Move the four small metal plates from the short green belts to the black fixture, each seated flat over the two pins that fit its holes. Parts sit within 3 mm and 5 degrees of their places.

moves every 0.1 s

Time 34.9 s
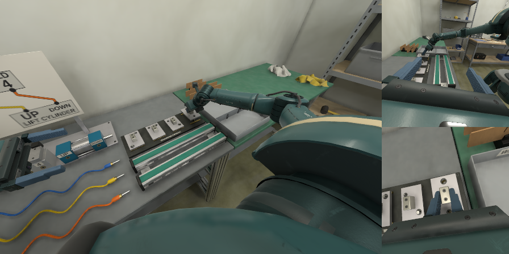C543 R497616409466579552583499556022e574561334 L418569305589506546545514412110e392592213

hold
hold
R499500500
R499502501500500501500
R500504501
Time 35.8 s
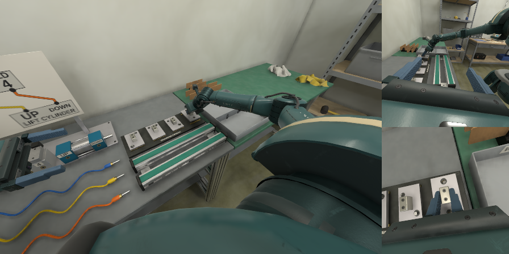C543 R497620409466579552583499556022e573562334 L419569305589506546545514412110e393592213

R500505500
R500505500
R500505500
R500505500
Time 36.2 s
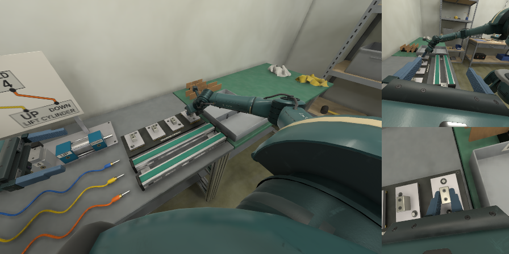C543 R497622409466579552583499556022e573563334 L419569305589506546545514412110e392592213

R500505500
R500505500
R500504500
hold
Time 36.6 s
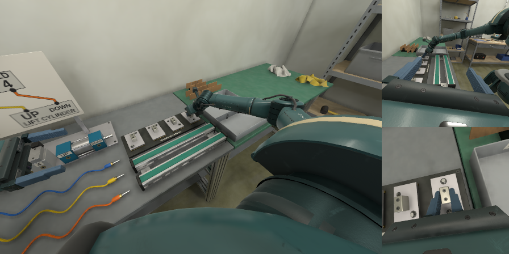C543 R496623409466579551583500556022e572564334 L418569305589506546545514412110e392592213

hold
R500504500500500500526
R500503500
R501502500
R500498500
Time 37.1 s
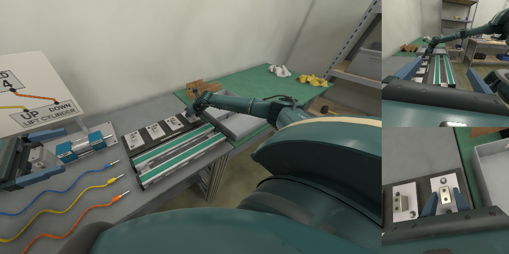C543 R496624409466579551583500556043e572564333 L419569305589506546545514412110e393592213

R500497500
R500496500
R501492499
R502485496
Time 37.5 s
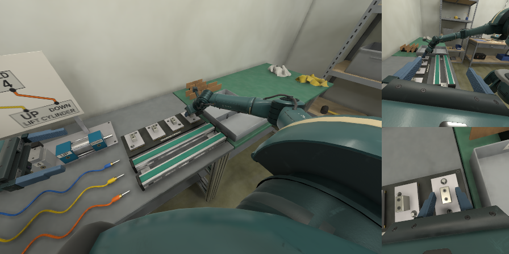C543 R497622409466579551583500556048e573563333 L419569305589506546545514412110e393592213

R504473493
R504464488
R504458478501501501500
R502459468e524480492
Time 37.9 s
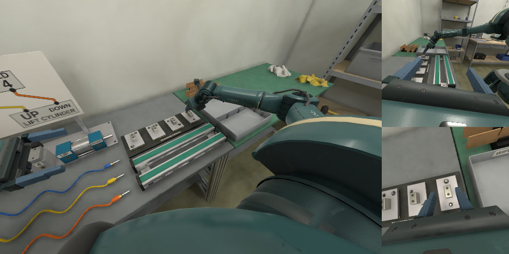C543 R498608403465578552583500556048e579558332 L418569305589506546545514412110e393592213

R501464464501500501500
R500471466501500501500
R500481474
R500488483
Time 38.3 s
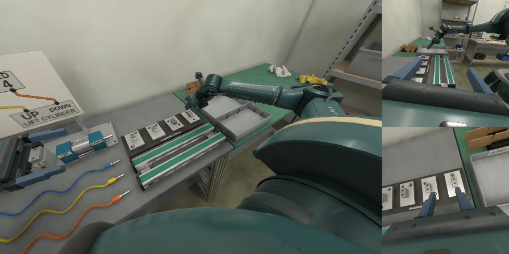C543 R499596390465577554583500555048e587552329 L418569305589506546545514412110e393592213

R499494492
R499498497
hold
hold
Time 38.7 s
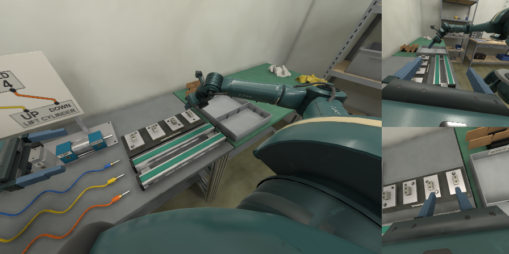C543 R498594388465577554583500555048e587552329 L419569305589506546545514412110e393592213

R500500500
hold
hold
hold
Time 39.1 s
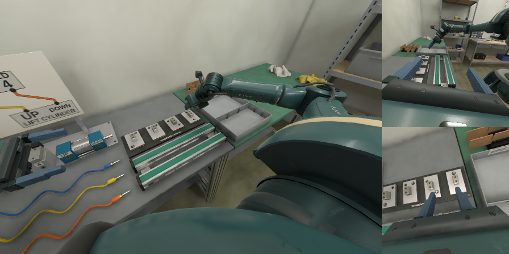C543 R498594388465577553583500555048e587552329 L419569305589506546545514412110e393592213

hold
hold
hold
hold
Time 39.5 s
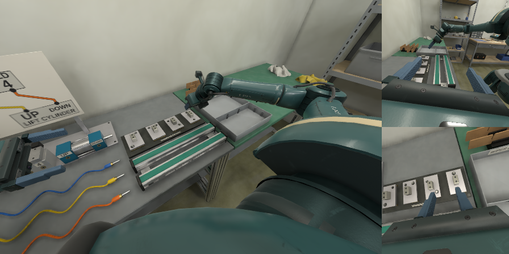C543 R498594388465577553583500555048e587552329 L419569305589506546545514412110e393592213

done
